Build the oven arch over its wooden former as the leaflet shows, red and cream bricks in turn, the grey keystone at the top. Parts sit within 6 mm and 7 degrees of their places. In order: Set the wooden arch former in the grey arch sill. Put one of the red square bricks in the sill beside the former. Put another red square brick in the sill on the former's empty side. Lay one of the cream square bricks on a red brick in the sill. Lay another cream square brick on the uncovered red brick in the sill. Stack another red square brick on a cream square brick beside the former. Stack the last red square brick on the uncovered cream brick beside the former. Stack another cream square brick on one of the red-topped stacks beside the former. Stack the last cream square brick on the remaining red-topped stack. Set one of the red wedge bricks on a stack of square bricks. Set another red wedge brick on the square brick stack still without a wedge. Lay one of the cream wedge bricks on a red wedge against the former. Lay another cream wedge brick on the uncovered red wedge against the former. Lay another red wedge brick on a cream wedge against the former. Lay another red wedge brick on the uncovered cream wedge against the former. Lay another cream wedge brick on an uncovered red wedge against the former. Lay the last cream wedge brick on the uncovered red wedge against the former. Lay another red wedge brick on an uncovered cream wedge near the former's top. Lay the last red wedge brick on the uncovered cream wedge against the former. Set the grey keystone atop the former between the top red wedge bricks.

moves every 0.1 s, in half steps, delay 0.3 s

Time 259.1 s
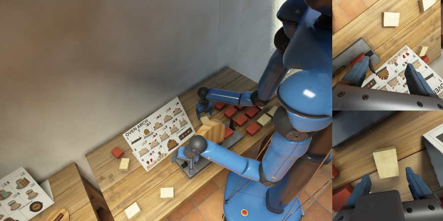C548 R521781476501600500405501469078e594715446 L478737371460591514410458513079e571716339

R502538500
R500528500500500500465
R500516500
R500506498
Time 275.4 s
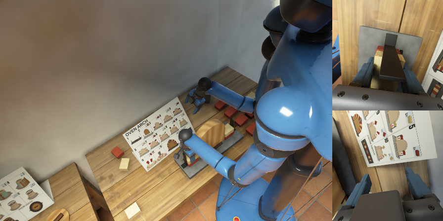C548 R498737462461591514452467581078e590716429 L488778398500600500444500583055e542715340

hold
hold
hold
hold
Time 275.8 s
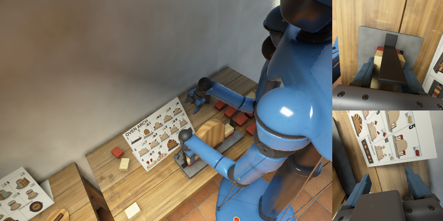C548 R498737462461591514452466581078e590716429 L488778398500600500444500583067e542715340

hold
R490492515 L502478500
R476482535500496498500 L498458498
R462468555500490496500 L487446493502500502500
R452456572499486494500 L476440483507500505500
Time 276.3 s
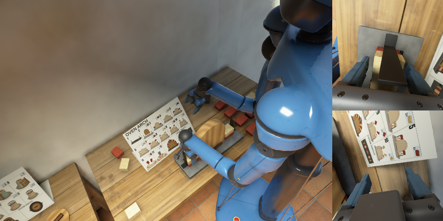C548 R498737462461591514452467581078e588716430 L488778398500600500444500583078e542715339

R447452580495482491500 L460430468513500513500
R442456579490478487500 L446424454518500518500
R440468575488476483500 L441424438517500526500
R438480571486476483500 L441428426516500532500
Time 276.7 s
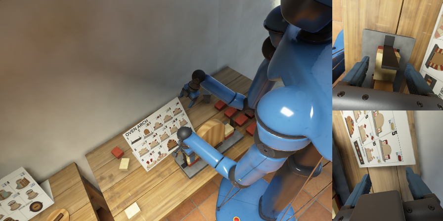C548 R488729475463592510444469577078e569713440 L484765395496600504444495583078e544715336

R435494570484480484500 L446438415510498533500
R435504568482484484500 L450446411503498530500
R439508563485490488500 L456452416499498524500
R444508559489494491500 L461458426496498517500
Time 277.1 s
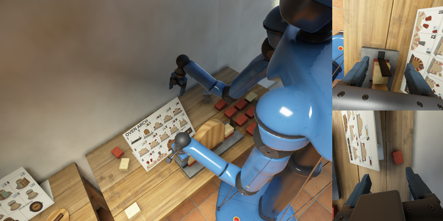C548 R474724492474596495428485568078e547700457 L472749381476596516447473581078e551716329

R459506545493496495500 L470468445495498509500
R473500529 L480478464496498504500
R486498516500502500500 L490488483
R496498504
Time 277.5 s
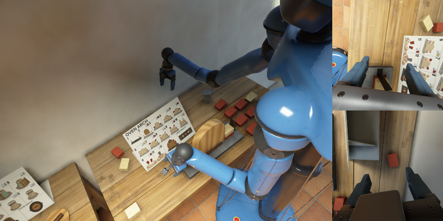C548 R462725505485597482422499563078e533683470 L463739364462591515451466580078e554716327

hold
L502500500
hold
R500506500 L500506500
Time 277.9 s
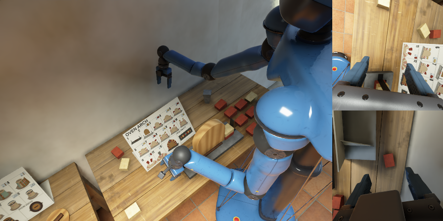C548 R459725508485597481422500563078e531680472 L461737360461591514451466580078e553716328

R500518500e500518500 L500516500e502516500
R500530500e500532500 L500528500e500534500
R500540500e500542500 L500538500e500542500
R500546500e500542500 L500548500e504542498
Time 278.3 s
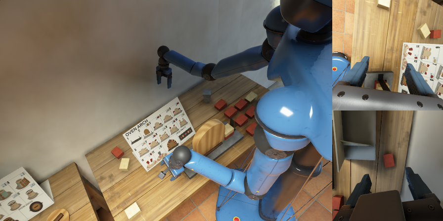C548 R459726508485597481423500563078e532681472 L461738360460591514451466580078e553717327

R500550500e502544500 L500552500e506542497
R500544500e500542500 L500544500e502542500
R500540500e500542500 L500540500e500542500
R500542498e500542500 L500542498e502542500
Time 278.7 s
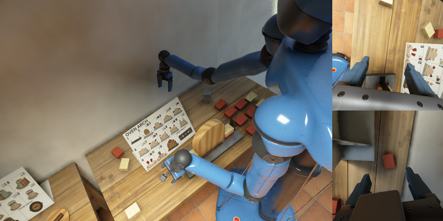C548 R459736508485597481423500563078e532691472 L461748360460591514451466580078e554727327

R500540498e500542500 L502540498e502540500
R502538500e500540500 L502538500e500540500
R502538500e500540500 L500538502e500540500
R500538500e500540500 L500538500e500540500
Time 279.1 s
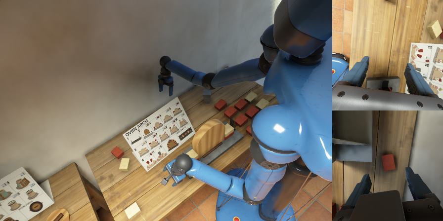C548 R459746508485597481423500563078e532700472 L461757360460591514451466580078e554736327

R500540500e500540500 L500540500e500540500
R500538500e500540500 L500540500e500540500
R500538500e500540500 L500538500e500540500
R500538500e500540500 L500538500e500540500
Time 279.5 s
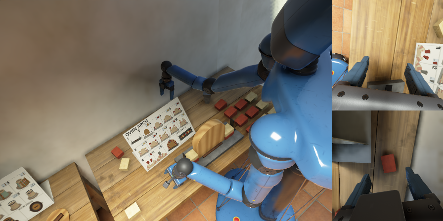C548 R459754508485597481423500563078e532709472 L461766360460591514451466580078e554745327

R500534500e500540500 L500534500e498540500
R500524500e498536500 L500522500e496538502
L500510500
hold
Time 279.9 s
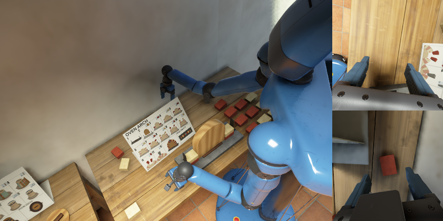C548 R459763508485597481423500563078e532718472 L461775360460591514451466580078e554753327

hold
hold
hold
R502520500
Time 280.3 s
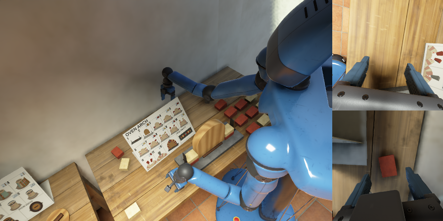C548 R459765508485597481423500563078e531720472 L461777361460591514451466580078e553756328

R502538500500498500500
R502554500
R502560502
R504550500
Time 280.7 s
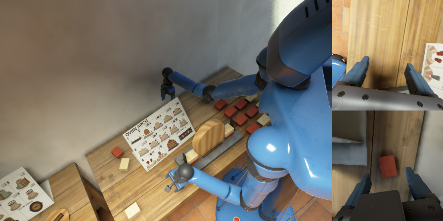C548 R459768508485597481422500563078e532720472 L461777360460591514451466580078e553756328

R502532500
R500516500
hold
hold
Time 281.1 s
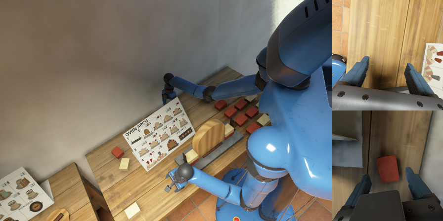C548 R460779508485597481422500563078e532721471 L461777361460591514451466580078e553756328

hold
hold
R500516498
R500532496
R498540496
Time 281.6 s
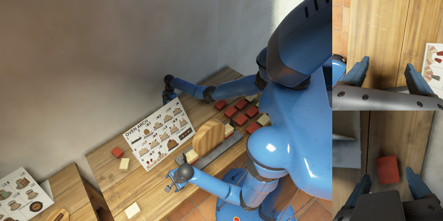C548 R459780508485597481422500563078e532721471 L461777360460591514451466580078e553756328

R498542498
R498538498
R500528496500500500465
R500516498
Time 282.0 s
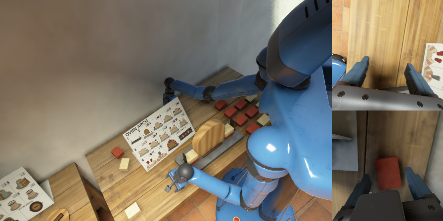C548 R459789507485597481422500563078e532720472 L461777360460591514451466580078e553756328

R498508500
hold
hold
hold
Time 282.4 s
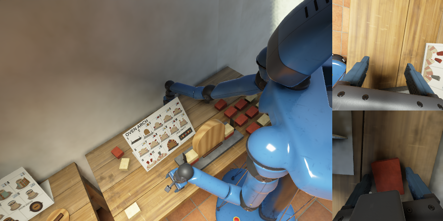C548 R459793507485597481422500563062e530719472 L461777360460591514451466580078e553756328

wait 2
R500476500
R500448500
R500418500 L502498498
R502398498 L502498498
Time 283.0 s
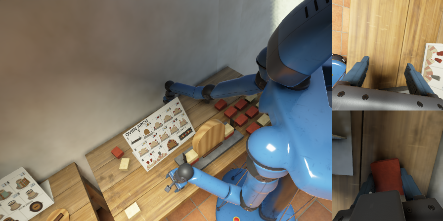C548 R459793507485597481422501563055e531719472 L461777361460591514451466580078e553756328

R502392498
R500398500
R500422500
R500448500
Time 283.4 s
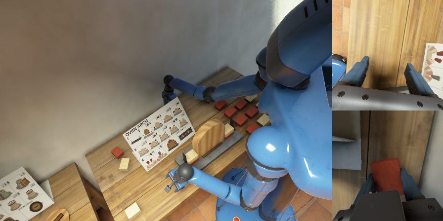C548 R459774507485597482422500563055e532721471 L461777360461591514451466580078e553756328

R500474500
hold
hold
hold
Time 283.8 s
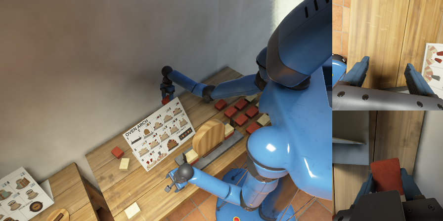C548 R459760507485597481422500563055e531719472 L461777360461591514451466580078e553756328

R500494500 L500496500
R500486500e500490500 L500488500e502490500
R502472500e500476500 L502474500e502474500
R502460498e500464500 L502462498e502462500
R502452498e500458500 L502454498e500458500
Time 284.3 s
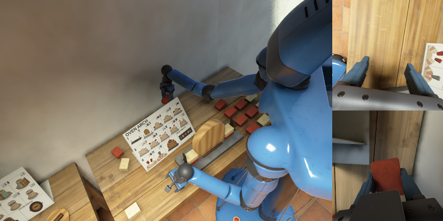C548 R459759507485597481422500563055e531718472 L461776360460591514451466580078e553755328

R500446500e498456502 L502448500e496458500
R500450500e498458502 L500452500e498460500
R500456500e500460500 L500460500e500460500
R500458500e500460500 L500460500e502460500
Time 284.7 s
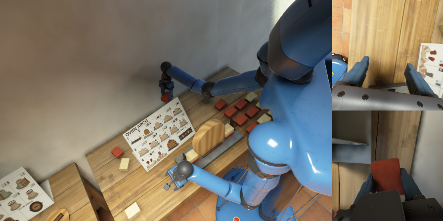C548 R459750507485597481422500563055e530709472 L461767360460591514451466580078e553746328

R500458500e500460500 L500460500e502460500
R502458500e500460500 L500458500e502460500
R502458500e502460500 L502460498e502460500
R502458500e502460500 L502460498e502460500
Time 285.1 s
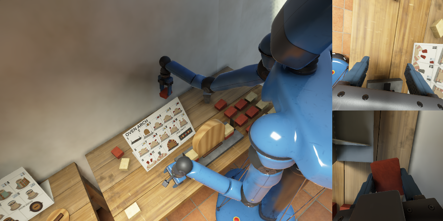C548 R459740507485597481422500563055e530700472 L461758361460591514451466580078e552738328

R500458498e500460500 L500460500e502460500
R500456498e500460500 L500458500e500460500
R500458500e500460500 L500460500e502460500
R502460500e502460500 L502462500e504460500
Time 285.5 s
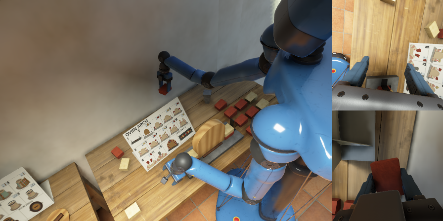C548 R459732507485597481422500563055e530691472 L461749360460591514451466580078e553729328

R502466500e502462500 L502470500e506458497
R502478500e502472500 L502480498e506470497
hold
L500498500
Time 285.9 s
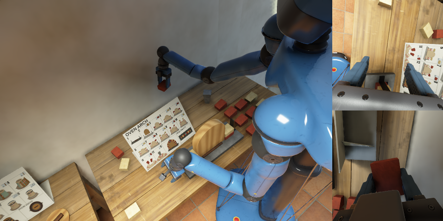C548 R459723507485597481422500563055e531682472 L461740361460591514451466580078e553719328

hold
hold
hold
B500501499
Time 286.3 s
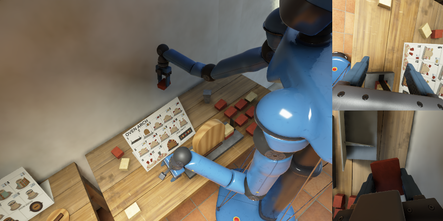C548 R459722507485597481422500563055e531681472 L461739360461591514451466580078e553718328

B500504495
B499509487
B498515479
B498521471
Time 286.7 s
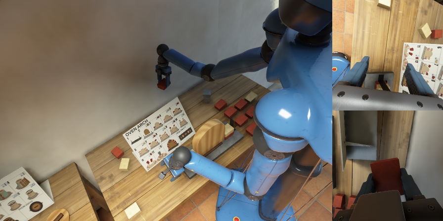C548 R459722507485597481422500563055e531681472 L461739361461591514451466581078e553718327

B498527464
B497532456
B497537450
B497541443
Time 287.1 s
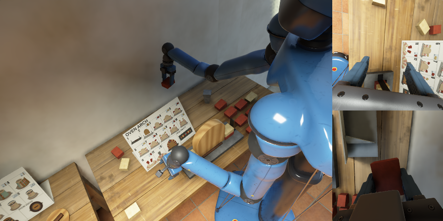C548 R469722510484597482428500569055e538681468 L458739364462591517458466585078e547718322

B497545437
B497549433
B497553429
B497555425
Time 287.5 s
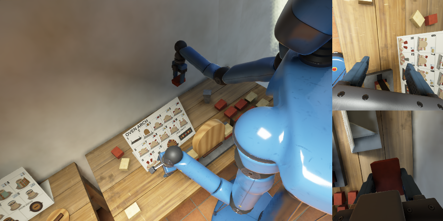C548 R490722511481597486441500581055e550681458 L454739369465591524474466590078e534718313

B497557421
B497558419
R498498500 B497559419
B497559419
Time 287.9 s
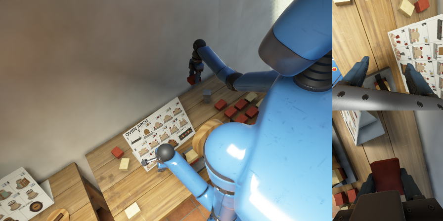C548 R516721507478597490461500592055e563681443 L449739377472591531495466594078e514718305

B497559419
B497558420
B497557422
B497554425
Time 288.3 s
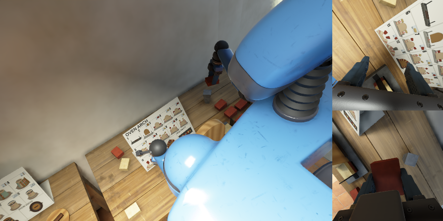C548 R543721497476597496485500599055e572681423 L446739388480591537518466592078e491718301

B497552428
B497549433
B497545438
B498540444
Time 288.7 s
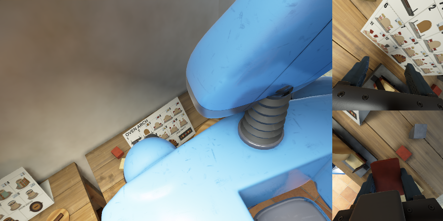C548 R565721482476597502508500600055e577681403 L445739398490591541539466586078e469718303

B498536450
B497531457
B497526464
B498520472
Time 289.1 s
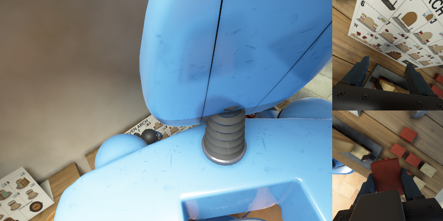C548 R579721467477597506526500597055e577681387 L446739406497591542554466577078e454718308

B498515480
B499509488
hold
hold
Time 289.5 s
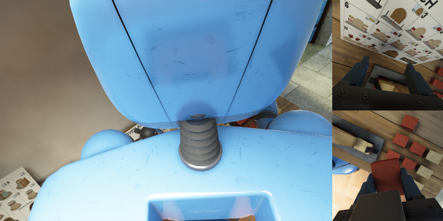C548 R585721458477597508534500594055e576681379 L448739409501591542560466572078e446718312

hold
hold
hold
hold
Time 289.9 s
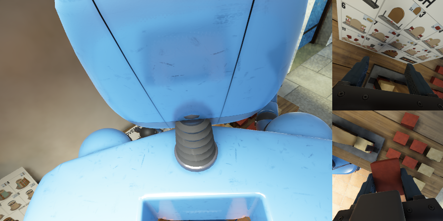C548 R586722458477597508535500594055e576681379 L448739410501591542561466572078e445718312

R477512491500492500500
R456530481500482500500
R432544469500460500500
R417552463500436500500
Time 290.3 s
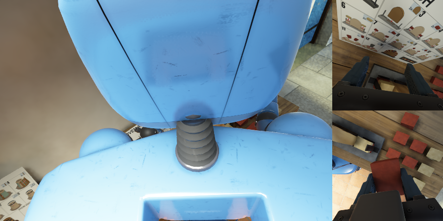C548 R585723457477597508533500594055e575682378 L448739410501591542561466572078e445718312

R413556461500424500500
R417556461500422502500
R423562460500428502500
R430564464502438500500
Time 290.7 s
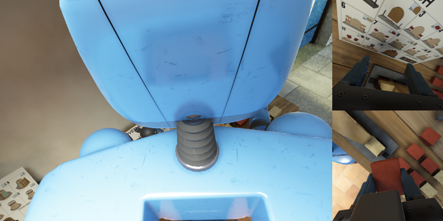C548 R568734450476597498490500600055e566690374 L448739410501591542561466572078e445718312

R449552472502458500500
R470536481500478500500
R487516491500490500500
hold
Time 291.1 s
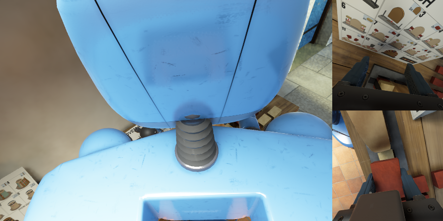C548 R553748442480597488447500585055e558695370 L448739410501591542561466572078e445718312

R500498500
hold
hold
hold
R500496500
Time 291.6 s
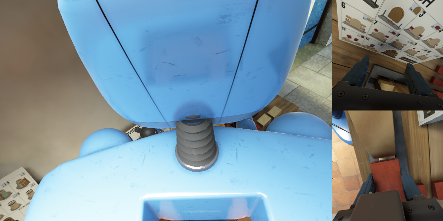C548 R551750441480597487443500582055e557695369 L448739410501591542561466572078e445718312

hold
R502496500
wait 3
R496504496498500500500
R493512495
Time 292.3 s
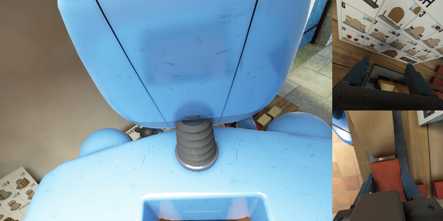C548 R552750441480597487443500582055e557695369 L448739410501591542561466572078e445718312

R496514496
R498516498
R500516500
R500520500
